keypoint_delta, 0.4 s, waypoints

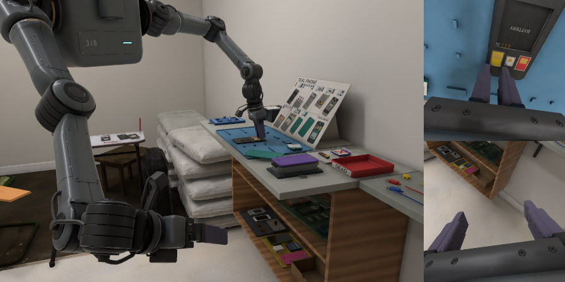R -34 352 524, 59 52 61, 81 -37 -46, 94. L 211 378 1354, 21 98 5, -27 1 96, 17. Base. Camera 412, -1 28 96, 100 3 0

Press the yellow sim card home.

R500500500 L505500501474506476465506508 B500500500
